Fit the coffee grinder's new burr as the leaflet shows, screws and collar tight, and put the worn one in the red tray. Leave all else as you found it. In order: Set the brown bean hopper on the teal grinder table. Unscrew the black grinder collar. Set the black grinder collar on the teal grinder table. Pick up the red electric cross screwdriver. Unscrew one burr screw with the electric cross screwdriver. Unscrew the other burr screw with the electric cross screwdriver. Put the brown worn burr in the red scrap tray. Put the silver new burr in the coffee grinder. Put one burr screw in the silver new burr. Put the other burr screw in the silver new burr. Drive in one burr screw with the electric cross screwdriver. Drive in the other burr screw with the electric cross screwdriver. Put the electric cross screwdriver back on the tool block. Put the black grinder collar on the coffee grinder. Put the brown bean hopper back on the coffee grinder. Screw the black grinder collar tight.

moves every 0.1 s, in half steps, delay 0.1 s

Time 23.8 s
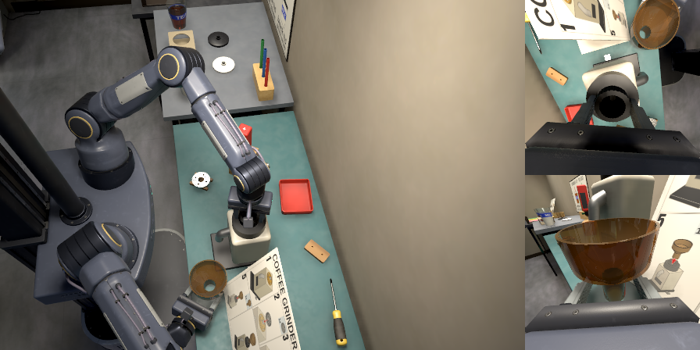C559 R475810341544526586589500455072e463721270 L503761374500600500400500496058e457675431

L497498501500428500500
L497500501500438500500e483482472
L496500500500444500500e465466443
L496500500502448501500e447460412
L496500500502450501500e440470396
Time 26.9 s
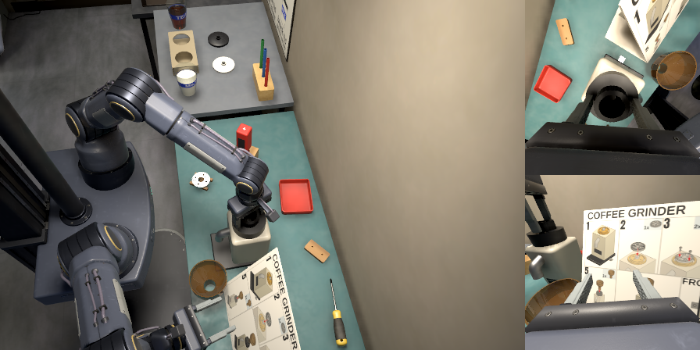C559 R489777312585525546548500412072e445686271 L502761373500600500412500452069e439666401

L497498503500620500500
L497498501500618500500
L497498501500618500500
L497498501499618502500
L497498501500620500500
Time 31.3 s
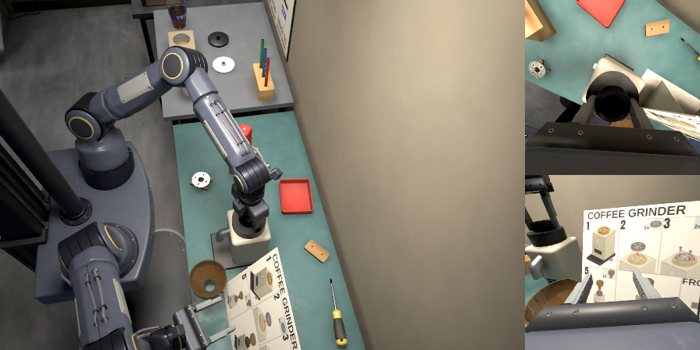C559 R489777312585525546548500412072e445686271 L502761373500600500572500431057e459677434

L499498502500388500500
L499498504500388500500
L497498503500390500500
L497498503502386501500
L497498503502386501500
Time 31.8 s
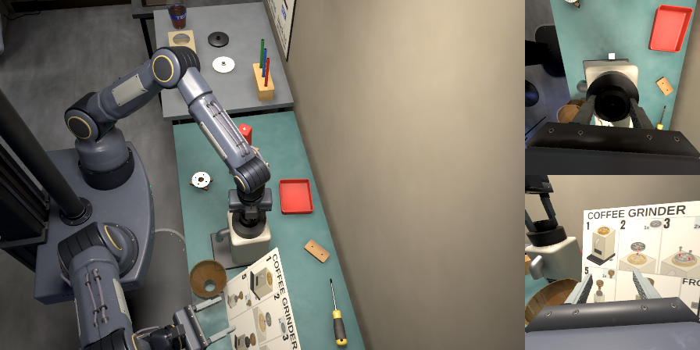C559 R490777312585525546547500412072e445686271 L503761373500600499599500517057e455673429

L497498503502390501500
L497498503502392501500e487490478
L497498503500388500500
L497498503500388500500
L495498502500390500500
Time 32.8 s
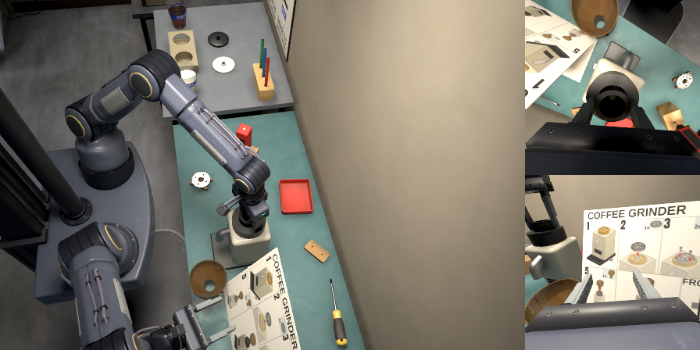C559 R490777312585525546548500412072e445686271 L503761374500600500437500577057e446666415

L496498500500388500500
L496498500500390500500
L498498499500390500500
L498498499500392500500
L498498499500390500500
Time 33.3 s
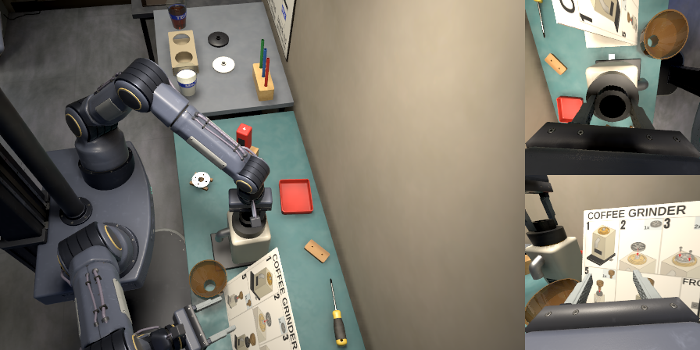C559 R489777312585525546548500412072e445686271 L503761374500600500401500484057e441665406

L498498499500390500500
L497500501500394500512e476512447
L498498499500436500500
hold
hold
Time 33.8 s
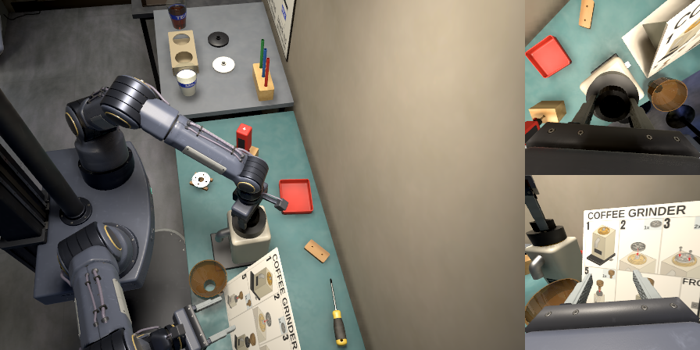C559 R489777312585525546548500412072e445686271 L502761374500600500451500413057e436667395

hold
hold
hold
hold
L497500503500548500500e499502493
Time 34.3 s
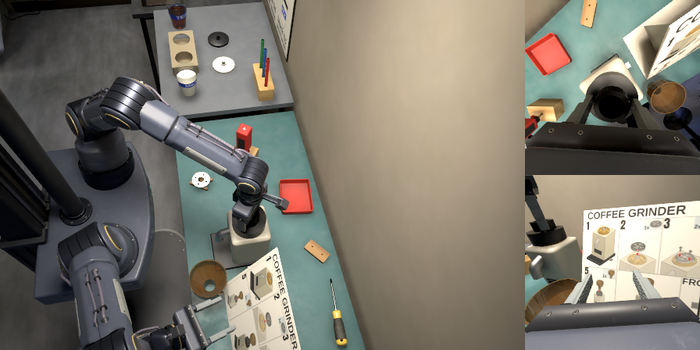C559 R489777312585525546548500412072e445686271 L503761373500600500452500412069e436667395

L499500504500596500500
L497498503500614500500
L499498504500618500500
L497498503500618500500
L497498501500616500500
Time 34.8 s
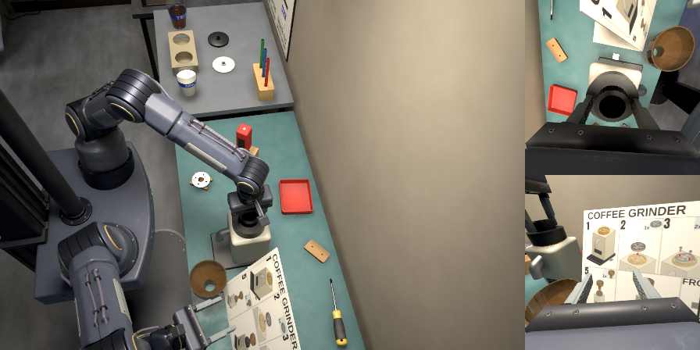C559 R490777312585525546548500412072e445686270 L503761374500600500402500482069e438666400

L497498501500616500500
L499498502500616500500
L499498502500618500500
L497498501500614500500
L497498501499614502500
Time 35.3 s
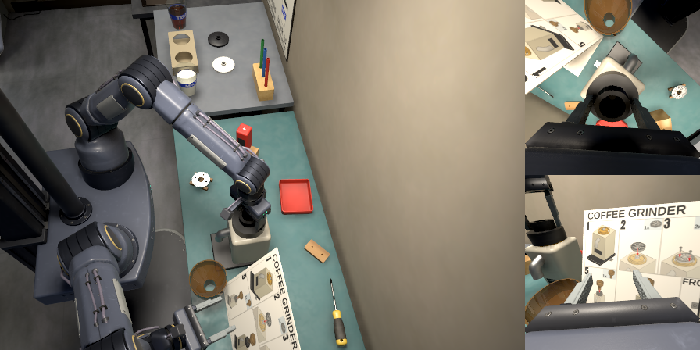C559 R490777312585525546548500412072e445686270 L503761374500600501440500580069e443665409

L497498501499616502500
L497500501500616500500
L497500503500616500500
L497498503500616500500
L497498501500616500500
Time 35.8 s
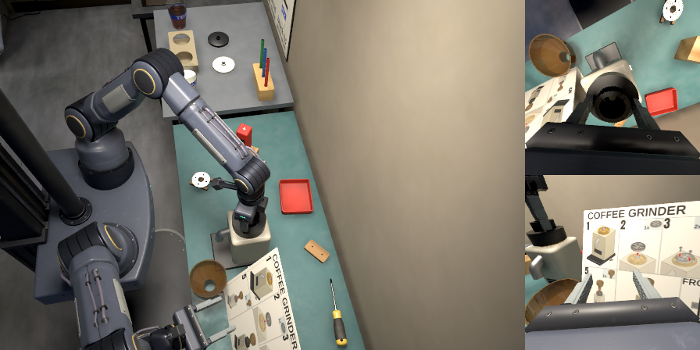C559 R489777312585525546548500412072e445686270 L503761374500600501543500590069e448667418

L497498501500616500500
L497498501500616500500
L497500501500614500500
L497500501500618500500
L497500501500618500500
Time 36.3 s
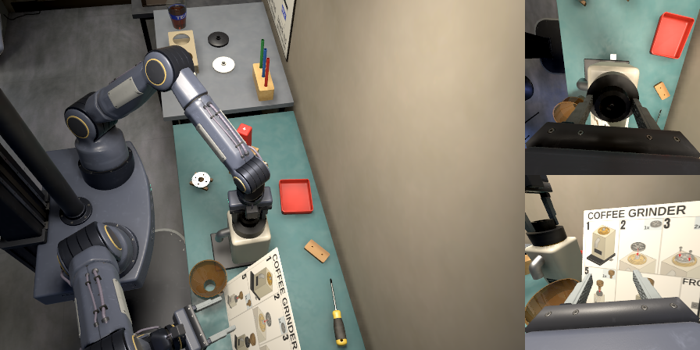C559 R489777312585525546548500412072e445686270 L503761373500600500600500503069e453670426

L497498503500614500500
L497498501500616500500
L499498502500618500500
L499500502500614500500
L497500503500614500500
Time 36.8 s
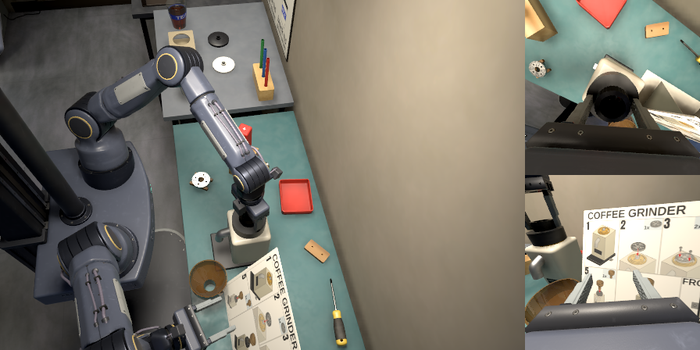C559 R490777312585525546548500412072e445686270 L503761374500600500549500413069e458675432

L497498501500616500500
L497498501500616500494e521532522
L497500501500616500500
L497498503500610500460
L497498501500568500460
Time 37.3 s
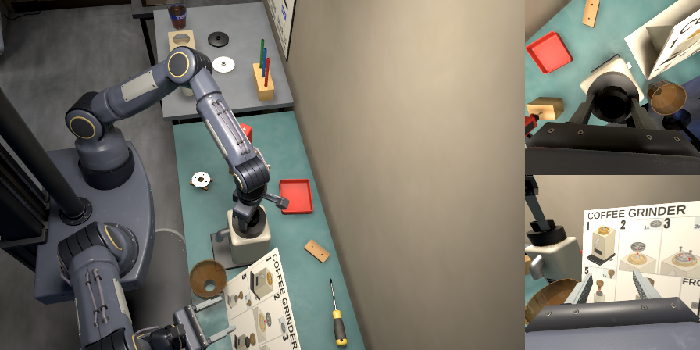C559 R490777312585525546548500412072e445686270 L503761373500600500446500416058e462682438

L497498503500524500490
L497498503500502500490
L497498503500500500490
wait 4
L497498503500454500500
L497496503500408500500
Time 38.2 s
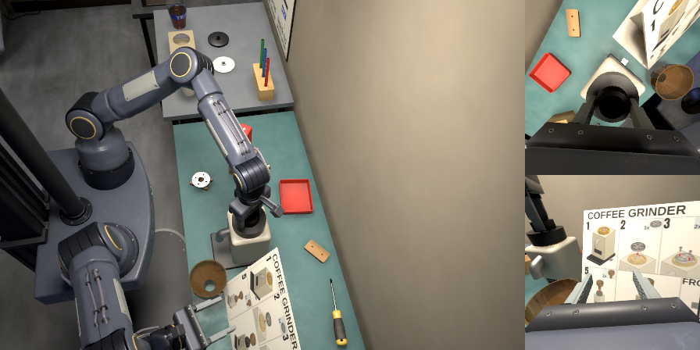C559 R490777312585525546548500412072e445686270 L503761373500600500430500429058e463684439

L497496503500392500500e491484485
L497496503500388500500
L497496503500388500500
L497496503500388500500
L497496503500390500500
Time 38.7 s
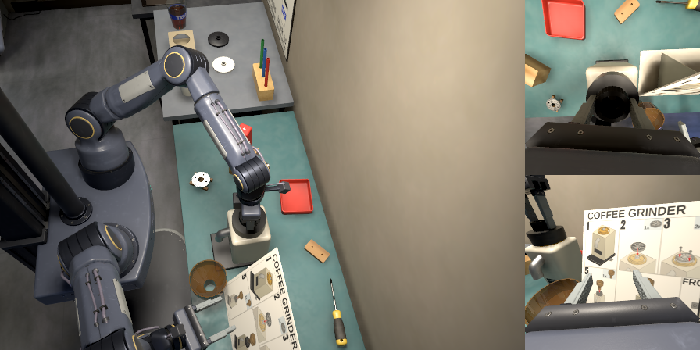C559 R490777312585525546548500412072e445686271 L503761374500600500516500401058e460679436

L497496503500388500500
L497498503500388500500
L497498503500386500500
L497498503500388500500
L497498503500390500500
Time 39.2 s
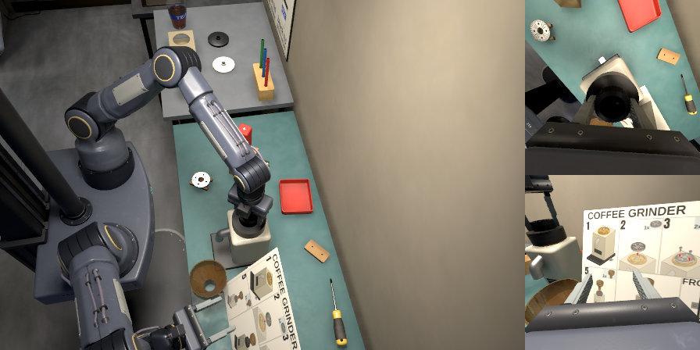C559 R489777312585525546548500412072e445686271 L503761374500600500596500472058e455673429

L497498503500388500500
L497498503500388500500
L497498503500388500500
L497498503500388500500
L497498503500390500500
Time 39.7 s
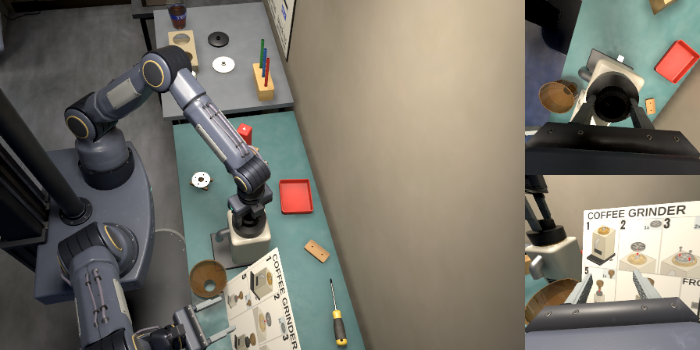C559 R490777312585525546548500412072e445686271 L503761374500600500580500560058e451669424

L497498503500388500500
L497498503500388500500
L497498503500388500500
L497498503500388500500e487496473
L497498503500390500500
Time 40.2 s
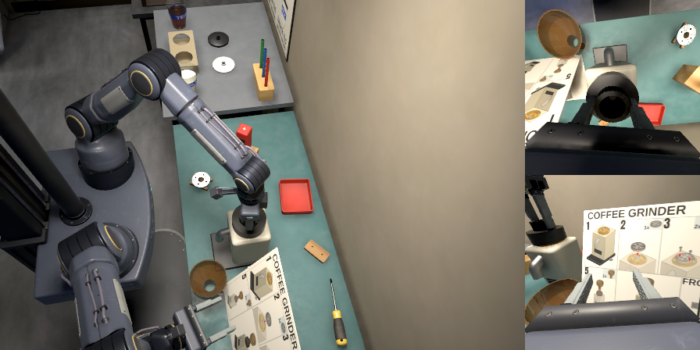C559 R490777312585525546548500412072e445686271 L503761374500600500480500598058e446666415

L497498503500390500500
L497498503500388500500
L497498503500388500500
L497498503500390500500
L497498503500392500500
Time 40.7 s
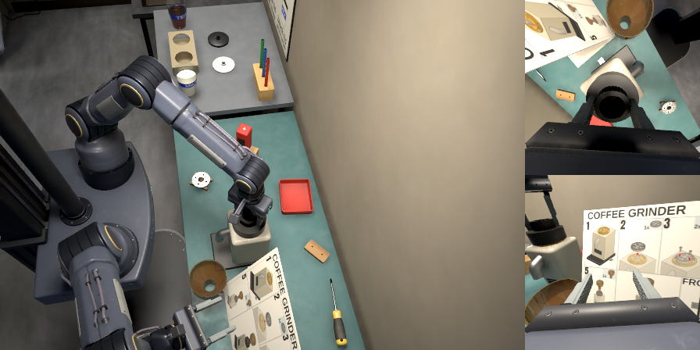C559 R490777312585525546548500412072e445686271 L503761373500600500406500534058e441665406

L497498503500388500500
L497498503502388501500
L497498503502390501500
L497498503500390500500
L497498503500396500500
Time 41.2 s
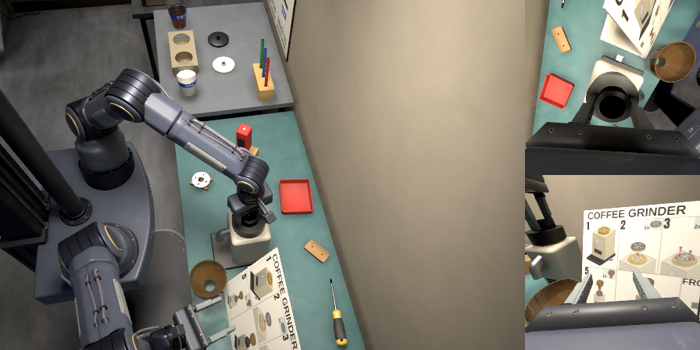C559 R489777312585525546548500412072e445686271 L503761374500600500416500445058e437666399

L497496501502436501500e486512466
L497494501502478501500
L497492501
L497492503e496502494
hold
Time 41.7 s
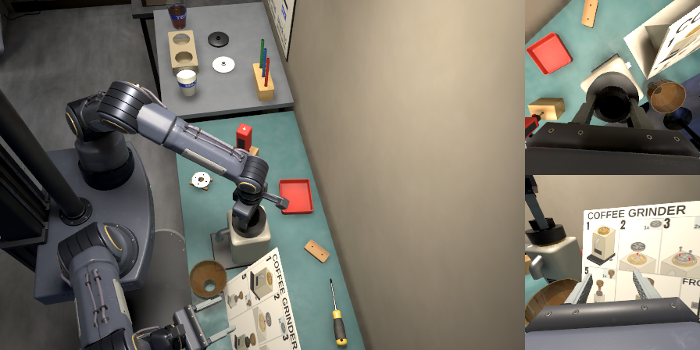C559 R490777312585525546548500412072e445686271 L503760374500600500453500412058e434668393

hold
hold
L499482502500518500500
L496462505500540500500
L483444521498560499500
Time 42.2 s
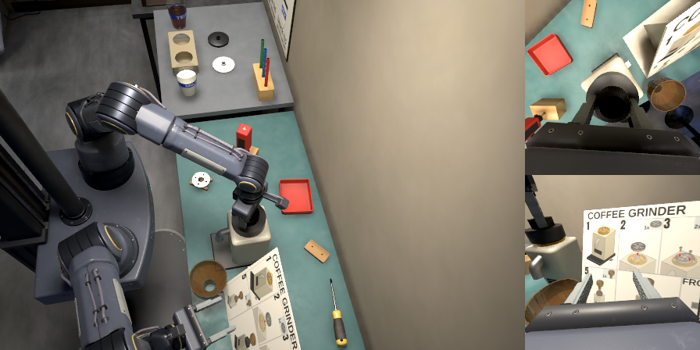C559 R490777312585525546548500412072e445686271 L503758374500600501448500415058e434667393

L466436540498574499500
L454442561500582500500
L446458571502584501500
L440474579502586501500
L437490580500584500500
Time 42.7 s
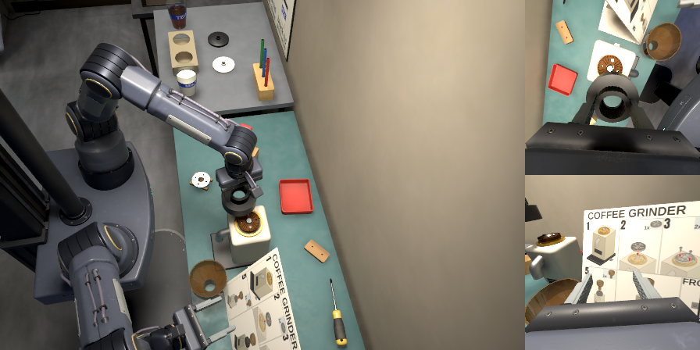C559 R489777312585525546548500412072e445686271 L494744385500600500405500467058e425654409

L441520576500580500500
L447548567502574501500
L460576551501560503500
L474592533499542502500
L486602518500528500500
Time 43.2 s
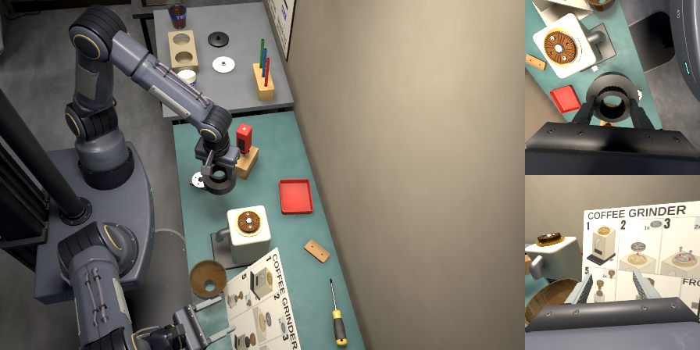C559 R489777312585525546548500412072e445686271 L479756405500600500408500540058e423650426

L492604510501520498500
L494604504500514500500
L495606502500512500500
L499604502500510500500
L497602501498510499500
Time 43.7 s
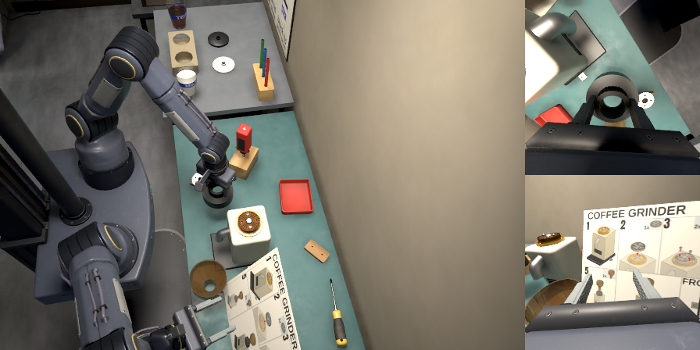C559 R490777312585526546548500412072e445686271 L478783406500600501416500554058e438659421

L497596503498510499500
L497578501
L497554501501502498500
L497534501
L499518502
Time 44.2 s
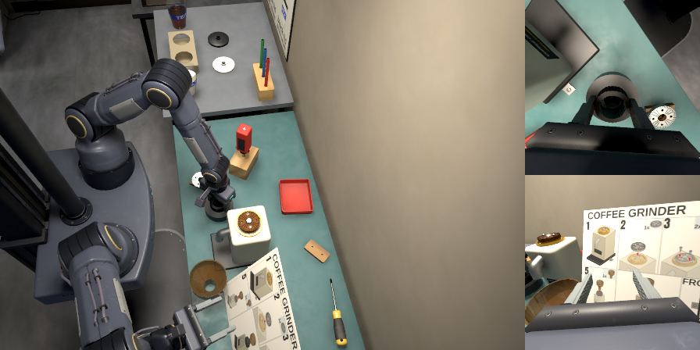C559 R490777312585526546547500412072e445686271 L478807406500600501420500559058e453674415

L499510502
hold
L497500501
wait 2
L497500501500502500514
hold
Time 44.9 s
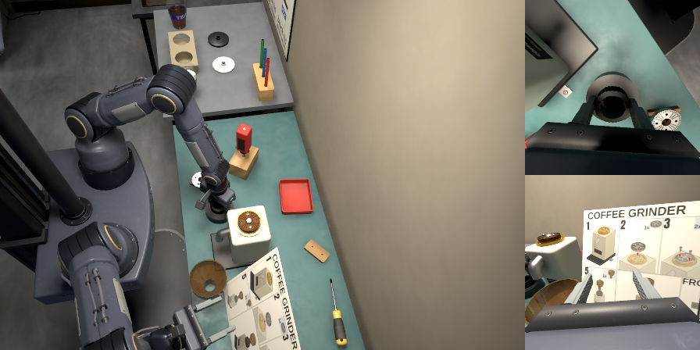C559 R490777312585525546548500412072e445686271 L478810406501600500420500559058e455676414

L497500501500500500500
hold
hold
hold
R495492517497490503500 L499482502
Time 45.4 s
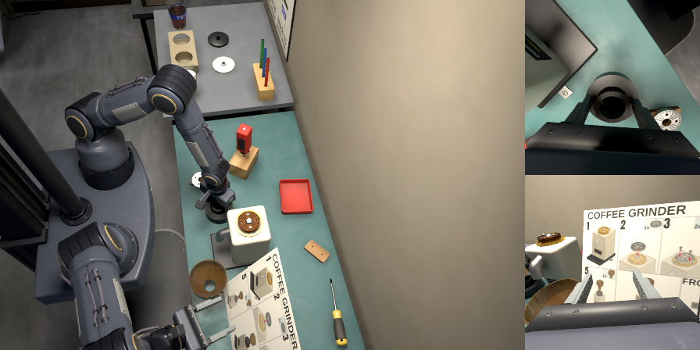C559 R490777312585525546548500412072e445686271 L478810406500600500420500560072e455676414

R488480547494470509500 L497454501500498500500
R480468576490450513500 L485434505492482503512
R474462597484434517500 L466430510484458508500
R470458607480426518500 L455438516474436511500
R466456605477424514500 L448452516468426511500
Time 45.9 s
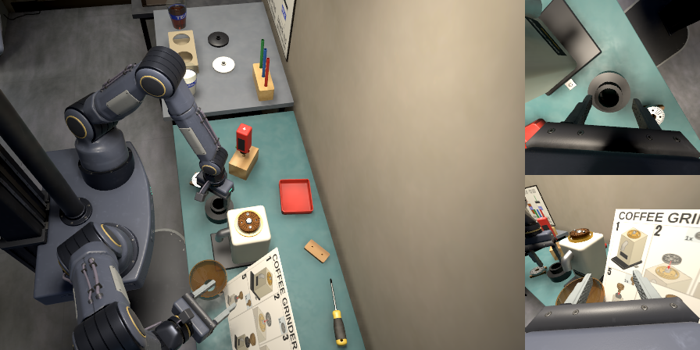C559 R485770329556539573579500439072e444667287 L473796407497600492409501541072e446664428

R466456601477426510500 L449462514465424507500
R467456599474424507500 L451462515464420503500
R468460595473424502500 L459468516468430498500
R472458596474422500500 L466472514474444496500
R475464594475424498500 L481482510484466496500
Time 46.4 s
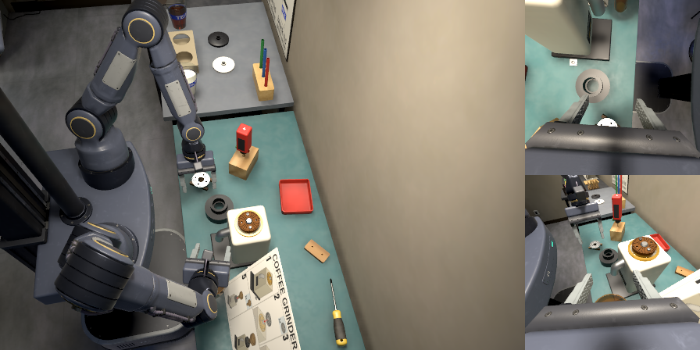C559 R477759356496561579600499506072e441655303 L461786412511592463404500473084e435660460

R480468593473422491500 L490492504493484497500
R486474594475420488500
R494476595478420485500 L498500499
R501482593481422482500
R505488595483420478500
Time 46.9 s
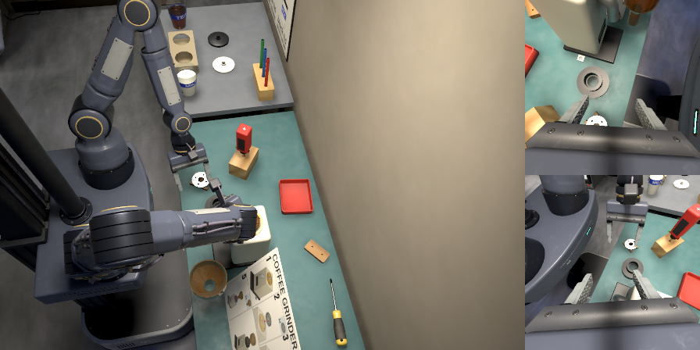C559 R474752379458577547575500566072e450656316 L460784412517590460407500462084e433661465

R512494593486422475500
R520498594491424475500
R526504595495424474500
R530508596498424473500
R535512594502426473500
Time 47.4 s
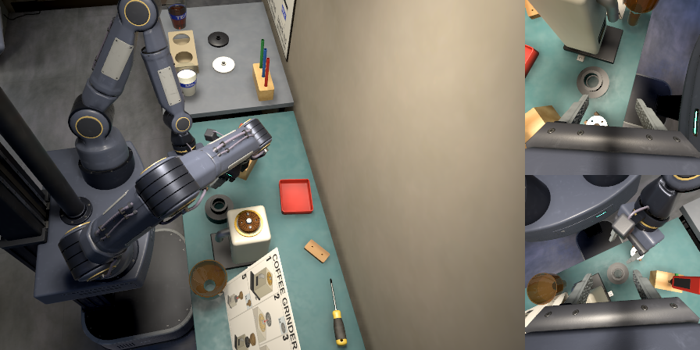C559 R480751408460592501503500600072e465665350 L460784413517590459407500462084e433661465

R538514599506426474500
R538514597510428476500
R539514600513426477500
R539514602517426479500
R539514600518428481500
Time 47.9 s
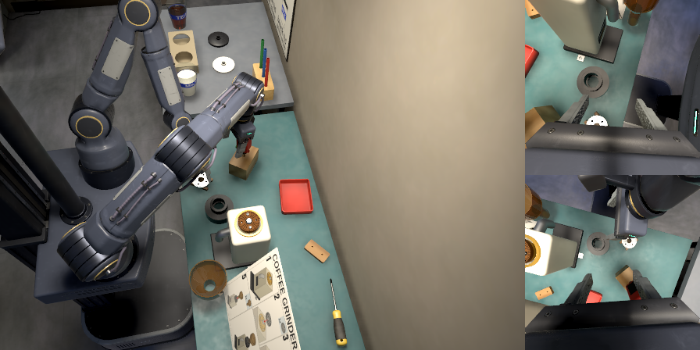C559 R491755435487599489437500578072e466678375 L460784413517590459407500462084e433661465

R534512591519436484500
R527508573518448488500
R517504543513468494500
R508502516507486499500
R504500501503496499500
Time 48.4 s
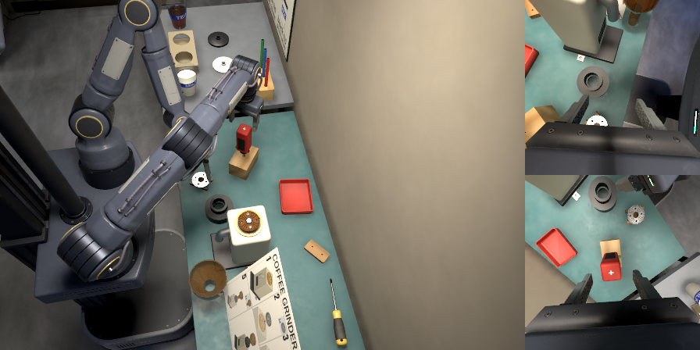C559 R498758455500600499409500542072e466688384 L460784413517590459407500462084e433661465

R499498497
hold
hold
hold
R498498495 L500500496
hold
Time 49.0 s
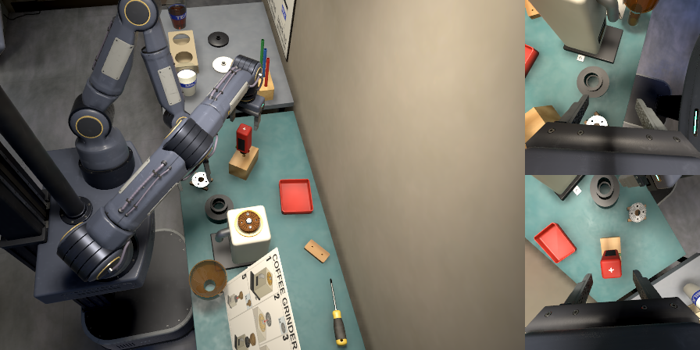C559 R498758455500600500409500541072e466687384 L460784413517590459407500462084e433661465

R500498496
L499498497
hold
R497502497
R498520495
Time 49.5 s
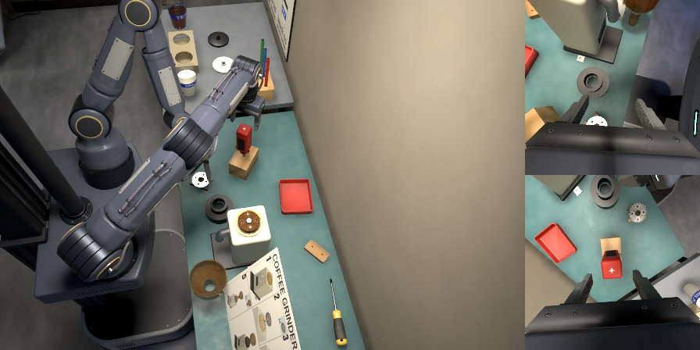C559 R498758454500600500409500541072e466687384 L460785412517590459407500462084e433661465

R499540493
R499552493500498500500
R499554493
R499554493
R498550495
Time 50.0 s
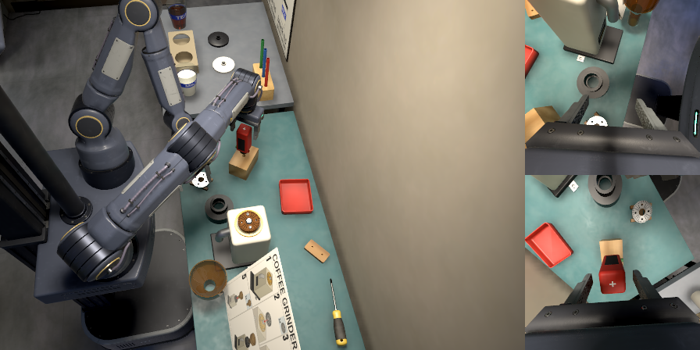C559 R498772453500600500408500540072e468691384 L460785412517590459407500462084e433661465

R497542497
R499536497
R499520497
hold
hold
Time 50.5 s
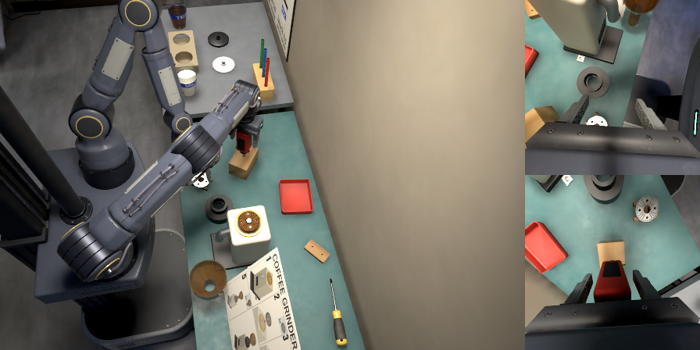C559 R498780453500600500408500540072e469694385 L460785412517590459407500462084e433661465

R499498497500500500460
R499498497500500500460
R498498499500500500460
R498498499501500498460
R497498497501498498460
R497498497500498500490
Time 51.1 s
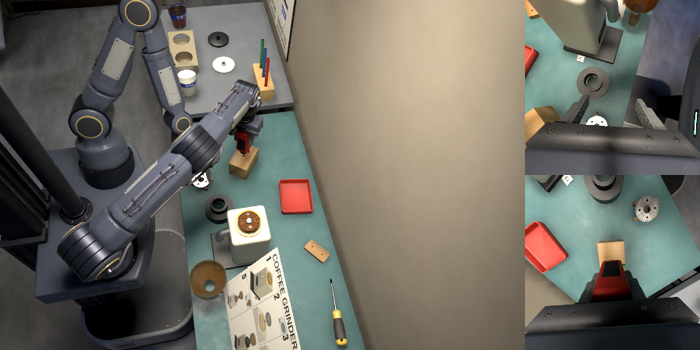C559 R498779453500600500408500540042e469694385 L460785412517590459407500462084e433661465

R499498497499500502490
R499498497500500500490
hold
hold
hold
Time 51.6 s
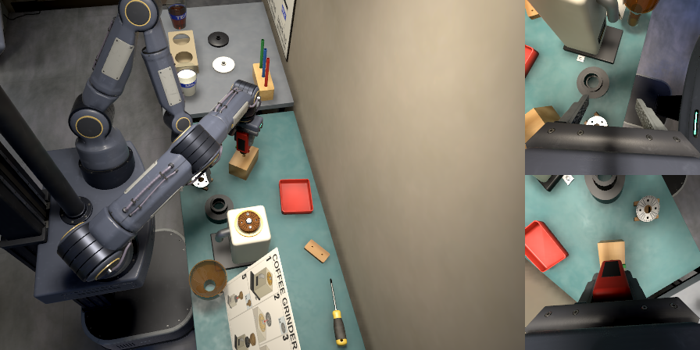C559 R498779453500600500408500539042e469694385 L460785412517590459407500462084e433661465

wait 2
R499474497
R499446497
R496420499
R497410492500498500500
R499410470500484500500
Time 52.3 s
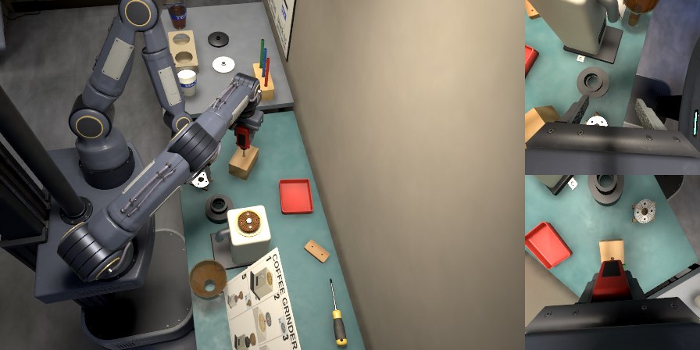C559 R498768453501600500408501539042e467687383 L460785412517590459407500462084e433661465

R502424441500470500500
R505432418500460500500
R505438407499454502500e512448410
R503442406499452502500
R505444407500450500500
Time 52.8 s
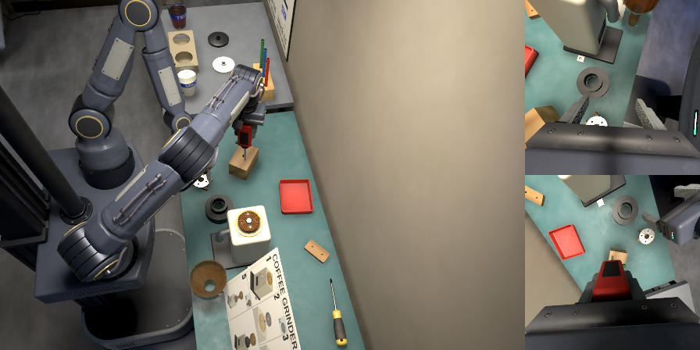C559 R499749435500600500400500507042e468672362 L460784412516590459407500462084e433661465

R505442407500450500500
R504444409500452500500
R504444405500450500500
R504446405500450500500
R505446407500450500500
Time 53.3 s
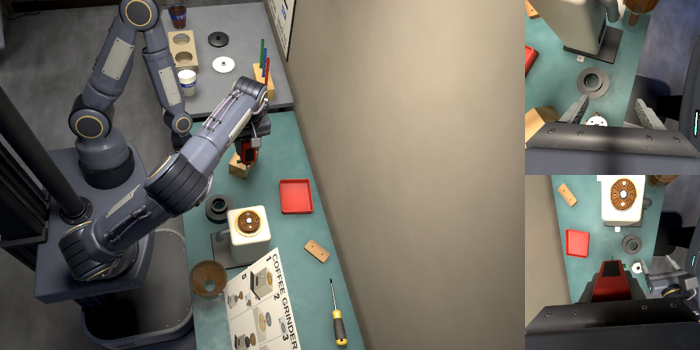C559 R501734410500600501408501461042e464663338 L460785412516590459407500462084e433661465

R504448405500448500500
R505454403500448500500
R505460403498448499500
R505470396498446499500
R504486405500448500500
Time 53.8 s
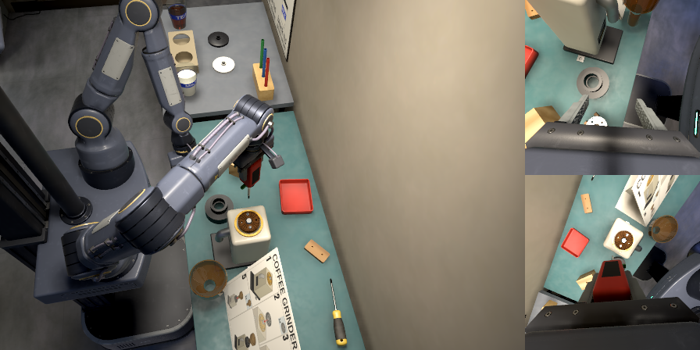C559 R502723386500600500433501426042e457658322 L460785412516590459407500462084e433661465

R503504424500458500500
R502516453500474500500
R500512478500488500500
R499502493500496500500
hold
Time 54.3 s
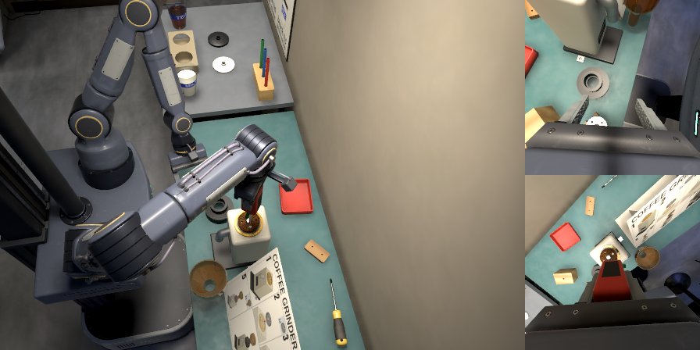C559 R504724369500600501460501408042e450657311 L460785412516590459407500462084e433661465

hold
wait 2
R497498503
R499498504
hold
hold
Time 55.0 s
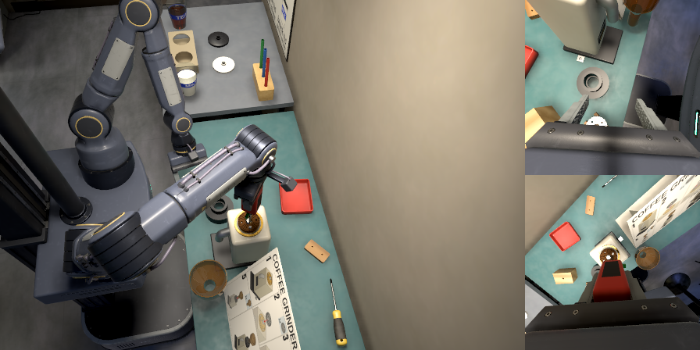C559 R504725369500600501460501408042e450657311 L460785412516590459407500462084e433661465

hold
R496502499
R496512494
R498520495
R499522497
R498520499
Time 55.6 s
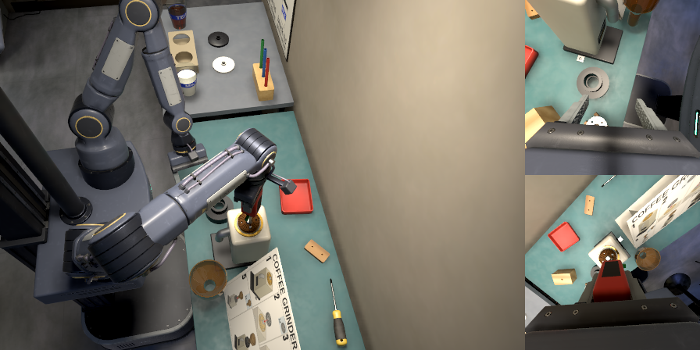C559 R504728368500600501460501408042e451657311 L460785412517590459407500462084e433661465

R496518500 L498500499
R498516499
R498514499
hold
hold
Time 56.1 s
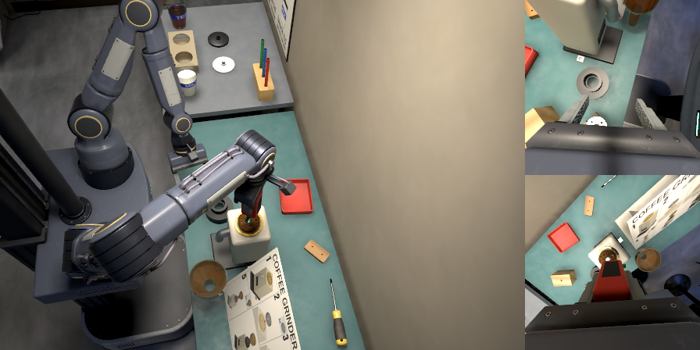C559 R504728368501600500460500408042e451657311 L460785412516590459407500462084e434661465

hold
R496512499
hold
hold
hold
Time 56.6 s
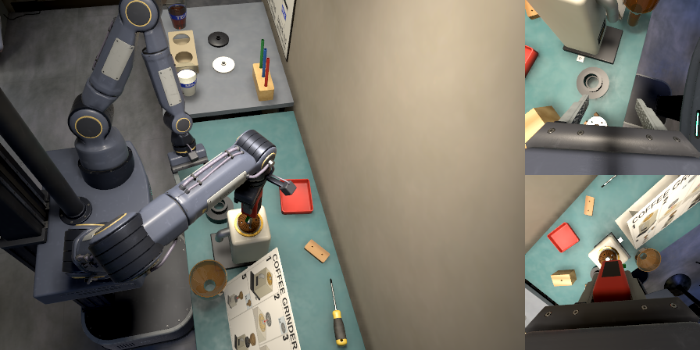C559 R504728368501600500460501408042e451657311 L460785412517590459407500462084e434661465

hold
hold
hold
hold
R498514499
